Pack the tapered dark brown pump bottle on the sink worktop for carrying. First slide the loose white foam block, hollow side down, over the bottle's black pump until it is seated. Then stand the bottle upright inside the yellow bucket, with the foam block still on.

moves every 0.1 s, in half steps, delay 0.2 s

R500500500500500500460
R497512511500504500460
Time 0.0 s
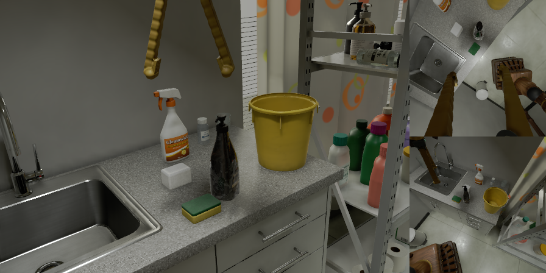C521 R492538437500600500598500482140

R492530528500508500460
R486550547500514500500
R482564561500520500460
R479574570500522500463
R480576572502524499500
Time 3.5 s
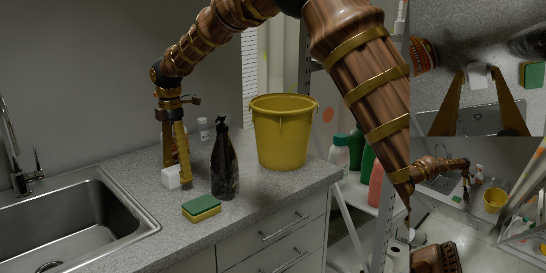C521 R473630505500600500556500417089

hold
hold
hold
hold
hold
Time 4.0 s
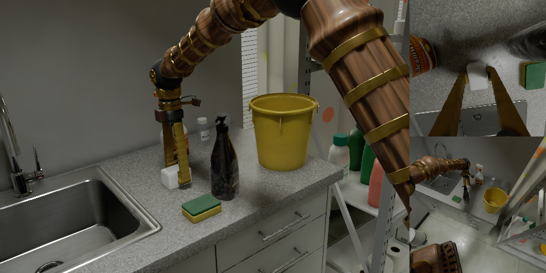C521 R473631504500600500556500417063

R500470500500498500500
R502436499500496500500
R504410499500492500500
R504400499500488500500
R505394496500484500500
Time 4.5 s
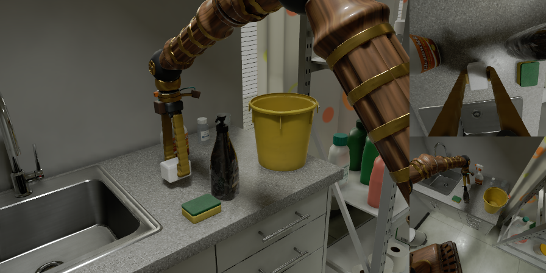C521 R473623504500600500557500418059

R505390496500482500500
R507390496500482500500
R507392496497482499500
R509392495497482499500
R509394495499484498500
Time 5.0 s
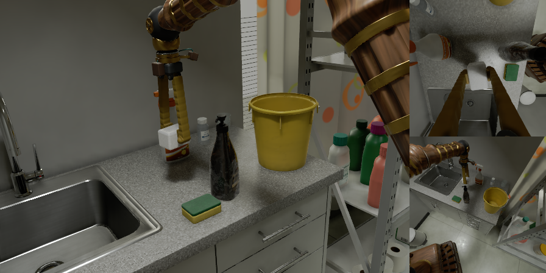C521 R475597504500600501568501427059

R508394493500484500500
R508398493500482500500
R509414495500486500500
R507438496499490498500
R504468499497494499500
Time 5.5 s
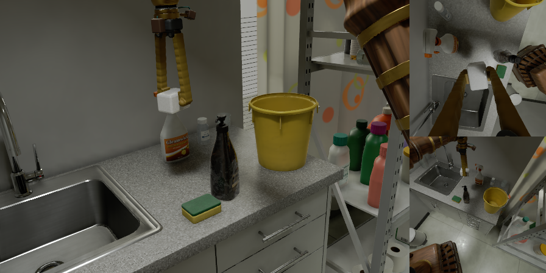C521 R477566502499600501580501440059

hold
R500500500
hold
hold
hold
R523502488499500496500
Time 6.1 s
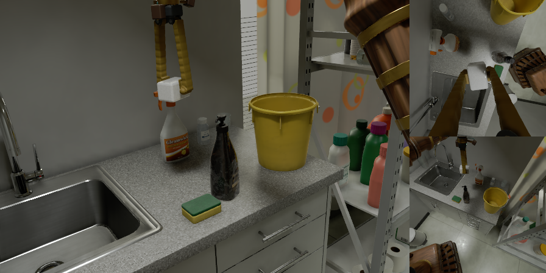C521 R478560502500600500582500443059

R546502474498498494500
R561502467496498493500
R565504466495498491500
R568504465494498489500
R568502463494496489500
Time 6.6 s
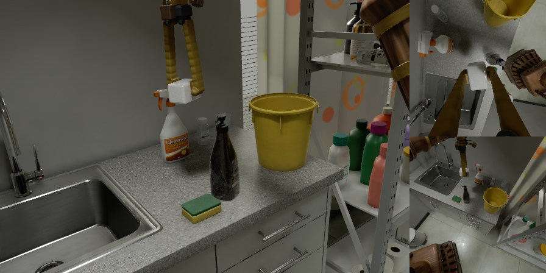C521 R488560496504600498583496444059

R568502463494496489500
R565506466494498489500
R554514472495498491500
R539524479496498493500
R523530488
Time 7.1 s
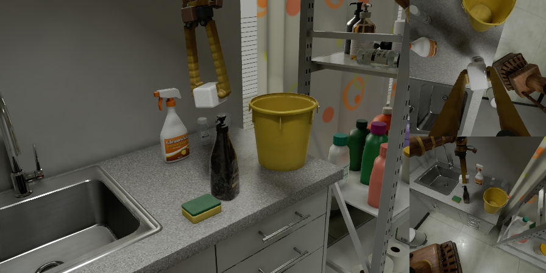C521 R505562487512599494583487446059

R509536495
R502538499
R500536500
R500530500
R500528500
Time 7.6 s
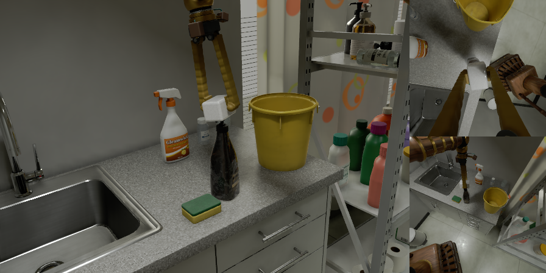C521 R509571485514599492583484447059

R502524499
R501520497501500502500
R503514497505500509500
R503512497511500515500
R504510499512500517500
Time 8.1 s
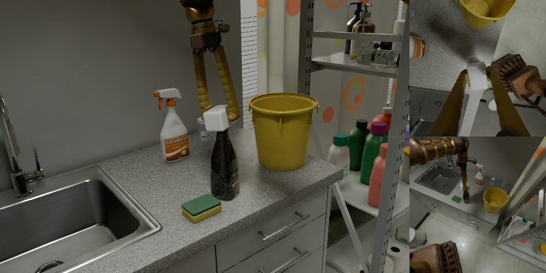C521 R510578484514599492583484447059

R503510497509500516500
R501510497508500510500
R502510499504500505500
R500510500
R500510500
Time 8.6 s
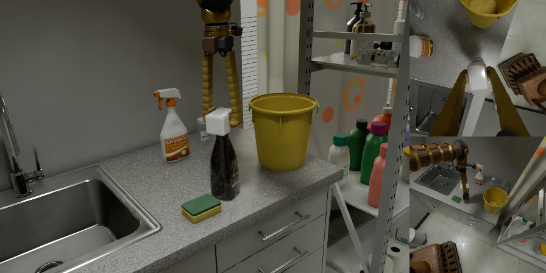C521 R510580484501600501584500446059

hold
hold
R500510500502500499529
hold
hold
hold
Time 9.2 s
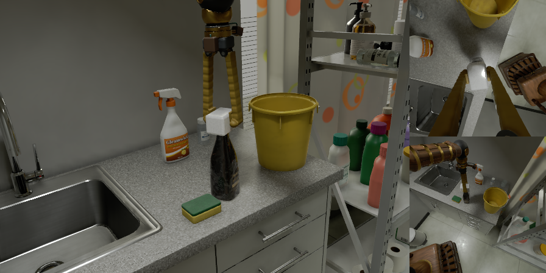C521 R511580484501600501584500446059

hold
hold
hold
hold
R500506500504500499500
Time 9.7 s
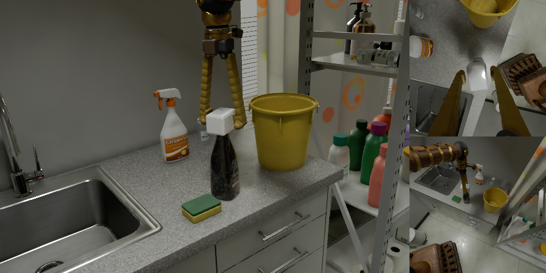C521 R511581484501600501584500446088

R500518500509500495500
R500530500518500490500
R501540502523500486500
R501544502526500483500
R500546500528500482500
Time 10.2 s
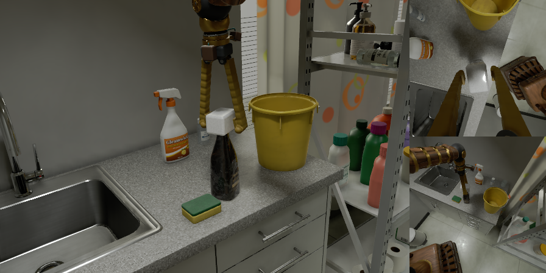C521 R511585484505600508584500446088

R500546500530500482500
R500546500530500482500
R500544500528500482500
R500542500527500485500
R500538500523500486500
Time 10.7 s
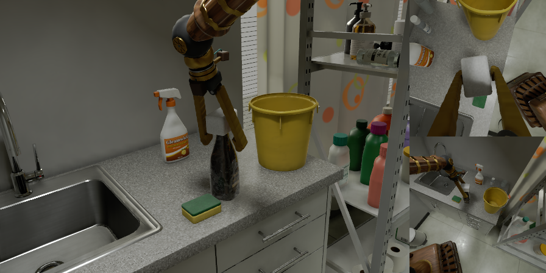C521 R511598484521593532584500446088

R500528500518500490500
R500516500513500494500
R500508500
R500502500
hold
